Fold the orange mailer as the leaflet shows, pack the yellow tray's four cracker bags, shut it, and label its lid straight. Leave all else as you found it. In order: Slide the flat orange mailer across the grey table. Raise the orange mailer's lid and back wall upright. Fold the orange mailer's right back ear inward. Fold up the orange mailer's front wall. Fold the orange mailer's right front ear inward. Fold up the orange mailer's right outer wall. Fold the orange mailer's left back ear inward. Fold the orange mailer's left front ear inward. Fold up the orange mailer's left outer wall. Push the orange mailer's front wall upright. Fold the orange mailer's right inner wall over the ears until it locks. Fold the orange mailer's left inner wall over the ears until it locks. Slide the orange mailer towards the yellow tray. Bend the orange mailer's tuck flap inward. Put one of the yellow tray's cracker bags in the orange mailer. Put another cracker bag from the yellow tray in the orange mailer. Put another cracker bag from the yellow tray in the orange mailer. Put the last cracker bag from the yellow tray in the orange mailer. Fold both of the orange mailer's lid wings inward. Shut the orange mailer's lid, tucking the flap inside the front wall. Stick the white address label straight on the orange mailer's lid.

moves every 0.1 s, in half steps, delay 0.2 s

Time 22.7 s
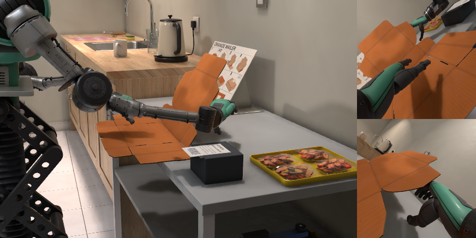C515 R538600608527570566528429565060t515509624i521584625m504584625r488585622l473587609e445561538 L459610627524597499403524502043t574415586i526360602m504354609r484364606l464384593e353575676

L497512501t496498499l499497497
L495542502i500499499l499496495
L492568502500502500500
L492578502e491500500
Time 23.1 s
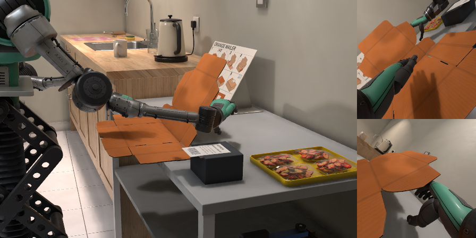C515 R538600608527570566528429565060t515509624i521584625m504584625r488585622l473587609e445561538 L459611628524597499403524502029t557397574i527359600m504347602r483356598l461380589e353575676

R489494507502498501500 L492578502500502500500i500499499
R461482524505490498500 L494576503500504500500
R438470536509484496500 L492564502
R428466533509478496500 L490544501i500503503m501502503
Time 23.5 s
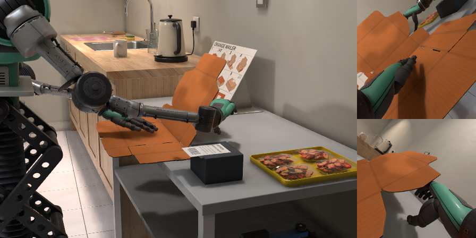C515 R537600608526570566528429564060t515509624i521584625m504584625r488585622l473587609e444561537 L458627628523597499403523503029t555396575i527358599m504347602r482355598l460379588e351575675

R433466524508474498500 Li501504504m501505507l500499498
R441470515506470501500 Lm502507509r500504505
R444476510503466499500 Lm502505507
R444480505499466497500 Li502504505m502506508r501505506
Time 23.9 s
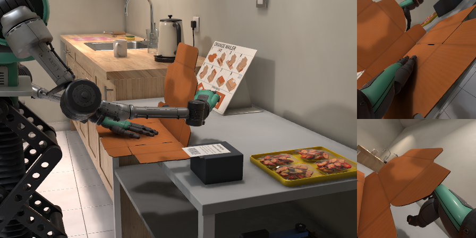C515 R523593615517565574516424563060t515509624i521584625m504584625r488585622l473587609e438566533 L458632628529596499404529505035t555396574i526352591m503341594r482351592l460377585e349576673

R444484510496466495500e510490487 Li502505506m502507509r501506507l499501499
R444488514494466494500e510490490 Lt501500500i502506507m502508510r501506508l499501500
R443486519493468492500e509492496 Li502506508m502509511l500504503
R441486526493470489500e505494498 Li502507508m502510512r500507509l499501499
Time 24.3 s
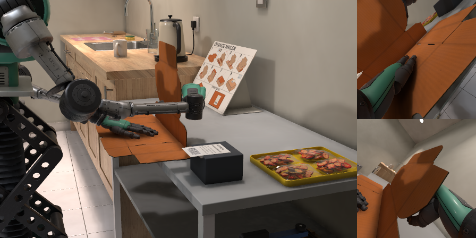C515 R509588617500565576498424565060t515509624i521584625m504584625r488585622l473587609e439565531 L458632628530595499405530505035t555396574i526352591m504341595r482351592l460376585e348576672

R438494524494474487500e497500494 Li502507509m502510512r500508510l499500498
R429520508496486491500 L490526501i502508509m503511513r500508510l499499496
R435546493497496494500 Lm503512514r501509510l499499496
R455568490 Li501509511m503513514
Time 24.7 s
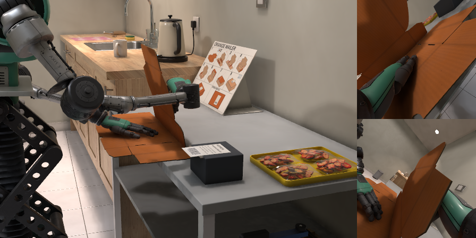C515 R495586622488569571476428566060t515509624i521584625m504584625r488585622l473587609e440563530 L458632628530595499405530505034t556396574i527353592m504342596r482352593l460377585e348576672

R478570494499500502500 Li501509511m502515516r500509510l500500501
R492544498t503498501 Li501510511m502516516r500510510l500499500
R503506502t502494501 Li501512513r500511511l500500501
R514462508501502503500t503489501 Lm502516516r500512512l501501502
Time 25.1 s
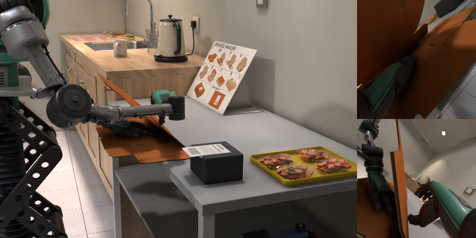C515 R485597620489570570473430566055t514514624i521584625m504584625r488585622l473587609e432568526 L458632628530595499405530504033t556396574i527354593m504343597r483352594l459376582e348576672

R536436509502506505500t503488501 Li501512512
R566446505504512509500t503492500e533480512 Li501511511m502516515r500511511
R585474496507520511500e536482522 Lm502516516r500512511
R590494482509526512500t502498500 Li501512511m502516516
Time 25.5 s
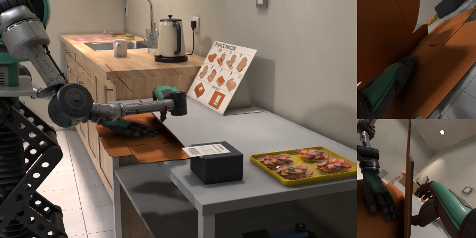C515 R488591621489571570475430567061t515508625i521584625m504584625r488585622l473587609e434567526 L459631628531595498405531505031t556396574i527355596m504345599r482354596l460376584e348576672

R586506475509530512500t501500500 Lr500512511
R574510482508534509500t500502500 Li500511511m502517516r500510511
R561512489503536506500 L486518501
R545516482495534504500t499503500 L486476501m503517516r500511511
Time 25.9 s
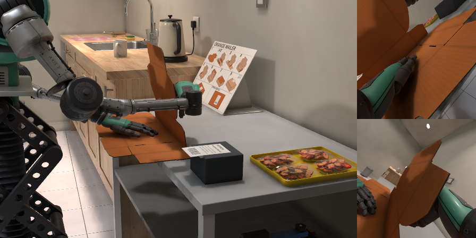C515 R507588618496565576494424565065t517504625i521584625m504584625r488585622l473587609e440564531 L459631628531595498405531505030t556396574i527357597m504346601r482356597l460377585e348576673

R530522471489532503500t499503500 L490446501502504517500m502517515
R523526460485532503500t498503500 L497444501503518515500i500505504m501513511r500505504
R519528454482532504500 L502454504503530511500i500495495m500502501r500494494
R519528451482532504500 L505468507504534509500i499492493m499488490r500491492
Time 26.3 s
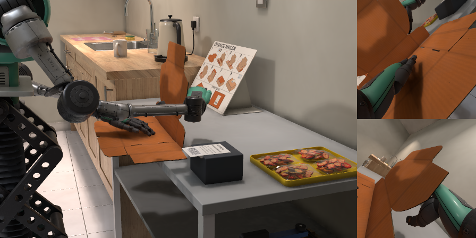C515 R517591614512567573513426566062t516507625i521584625m504584625r488585622l473587609e437566529 L457625628527596499404527506019t556396574i527366606m506359613r482365607l460377585e349575676

R519528446479528504500e487488446 L508476509504536509500i499491491m498486487r500491491
R519530435474518509500e506472446 L509478512504538509500i500495494m498490491
R518528420470508513500 L513480514503538506500m499494494
R513522413469504514500 L516482516503538506500r500499499
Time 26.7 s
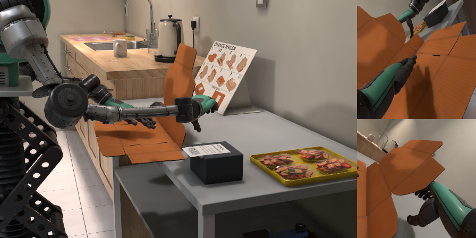C515 R522598602524577558531437571061t515509625i521584625m504584625r488585622l473587609e432565519 L458618630520598497407520530026t556396574i526359600m505353608r482357600l460377585e357569690

R508516424472504512500 L516484521503536506500
R503508458484502507500 L518482522503536506500
L518484524503536506500
L521486528503536506500
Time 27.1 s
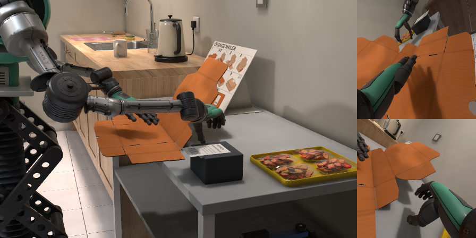C515 R525604584519590539540457580061t515509625i521584625m504584625r488585622l473587609e435557508 L461614633514599495418514556029t556396574i527357597m504347602r482355597l460377585e368559701

L523486529503538506500
L524488530503538506500
L525490528503536506500
L526492531503536506500
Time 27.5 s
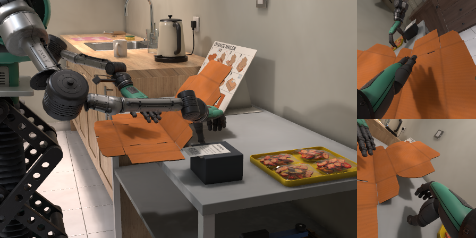C515 R525604583518591537541459581061t515509625i521584625m504584625r488585622l473587609e435556507 L465611639508600496437508577029t556396574i527357597m504347602r482355597l460377585e378551706

L527494534505538507500
L529496535505538507500
L524496530504532505500
L512498516
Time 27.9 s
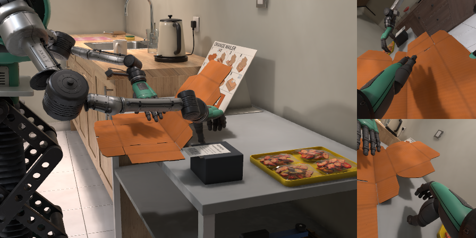C515 R525604583518591537541459581061t515509625i521584625m504584625r488585622l473587609e435556507 L471609646502600497460503592029t556396574i527357597m504347602r482355597l460377585e387548704

L502500504500504500500
hold
hold
Lt501501500i500501501
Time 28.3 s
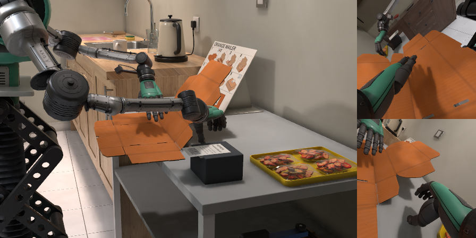C515 R525604583518591537541459581061t515509625i521584625m504584625r488585622l473587609e435556508 L474609650500600498474501597029t556396574i527357597m504347602r482355597l460377585e393547701

Lt515514508i498507508m500504504r500501501
Lt522541526i496519518m500515513r501509509l501502503
Lt507570542i495528522m500531519r503515513l504505506
Lt467588543i496528519m499532516r504531520l508511512
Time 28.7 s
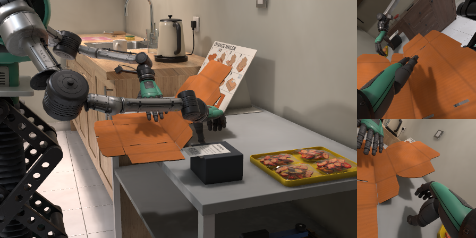C515 R525604583518591537541459581061t515509625i521584625m504584625r488585622l473587609e435556508 L474609650500600498474501597033t564403579i526361601m504349605r483356598l460377585e393547701

Lt445577526i498518510m500530510r504524514l510516514
Lt450549508i499510505m500518504r502517508
Lt476523498r501510504
Lt488509497l501503502
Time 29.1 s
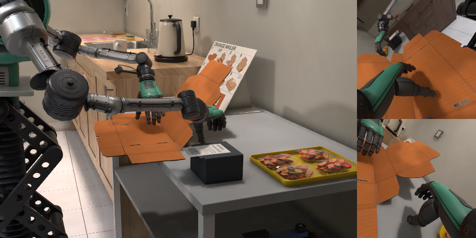C515 R525604583518591537541459581061t515509625i521584625m504584625r488585622l473587609e435556508 L474609650500600498474501597093t535498626i521391623m504388624r487386619l470391599e393547701

R501502503499500502500 L505502491500504500500
R505504507496498507500 L514508471500512500500
R507506511491494511500 L525516457500520500500
R509508512490494513500 L535522458500526500500
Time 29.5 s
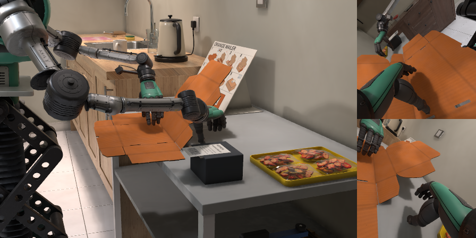C515 R525604583517592537541460582061t515509625i521584625m504584625r488585622l473587609e435556508 L474609648500600498476502597096t516512623i521396625m504394625r488393622l472398604e394547701

R509506512490496513500 L542526471500524500500
R507506511491494511500 L547528490500516500500
R506506513491494511500 L544524504500508500500
R506506513490494513500 L531512511501500498500
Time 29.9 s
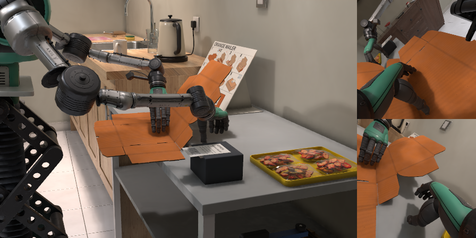C515 R527606586506595531541469586061t515509625i521584625m504584625r488585622l473587609e441554512 L482615641499600498493502600096t515512623i521396625m504394625r488393622l472398604e405549690

R508506514490494513500 L522506515503492499500
R508506514491496511500 L518506517503490499500m499502501
R508508514490496510500 L519506515503490499500t499500500
R509508512490494513500 L519506515502490501500m498503501
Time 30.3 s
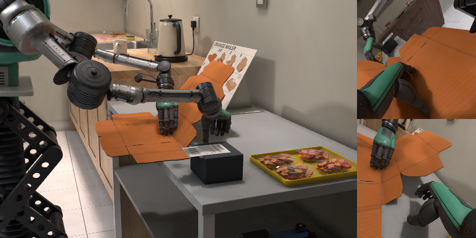C515 R528608588496597524539479589061t515509625i521584625m504584625r488585622l473587609e447552519 L489616642500600498492502600096t516512623i521396625m505392625r488393622l472398603e412547682

R509506512491494511500 L509500517502490501500m498504501l500498499
L486484517503492499500
L462472518503490499500m499504501e451502566
L447476520502482501500m501500500
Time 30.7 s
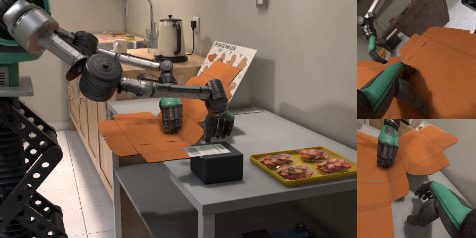C515 R529610590487598518537488592061t515509625i521584625m504584625r488585622l473587609e453549528 L492616645500600498486502599096t515512623i521396625m503394625r488393622l472397603e413546681

L442486525500478500500m501499500
L443492527500478500500
L452496523499482502500
L474498513499490502500
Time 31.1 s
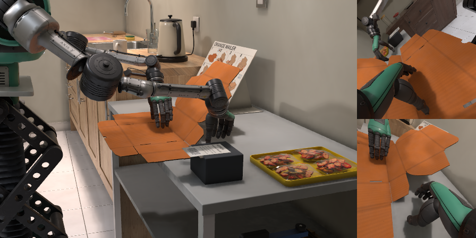C515 R529609590487598518537488592061t515509625i521584625m504584625r488585622l473587609e453549528 L481611650501600499473501596096t515512623i521396625m504395626r488393622l472396602e401547695

hold
hold
R484506512500504500500 L501518498500502500500
R464508523500506500500 L498534499
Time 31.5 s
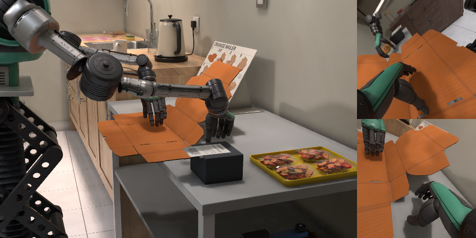C515 R529609590488598518537488592061t515509625i521584625m504584625r488585622l473587609e453549528 L476611653500600499467501594096t515512623i521396625m504394626r488393622l472396602e393547701

R442498509497510501500 L495542497500504500500
R429480487495514502500e458500412 L497538498
R431470484494520503500e463484412 L494532499502502501500m500498500
R440468491493526508500 Lm499498501
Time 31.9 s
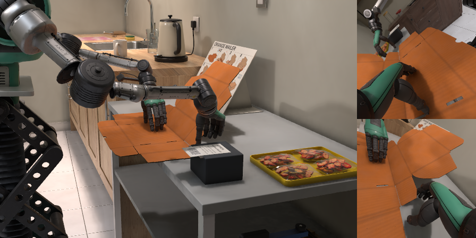C515 R520609592488598517543490590061t515509625i521585625m504584625r488585622l473587609e449552521 L476616652501600497469503595096t515512623i521396625m505395625r488393622l472396602e393549699

R453476506492528509500 Lt501499501m500497501
R462482515492530507500i501499500 Lt502498501
R465488521493530505500 Lm500496502
R467492525494532506500 Lt502497501m500495502
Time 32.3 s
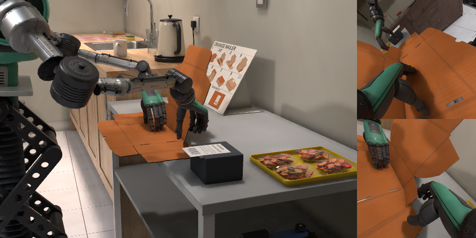C515 R506603591488598513563498578061t515509625i521584625m504584625r488585622l473587609e441548505 L476617652502600497469504595096t514514622i521396625m504396624r488393622l472396602e393550699

R472494530497532505500 Lt502496501
R473496535499532502500 Lm500494502
R476498546500532500500
R479502557500530500500 Lm499493501
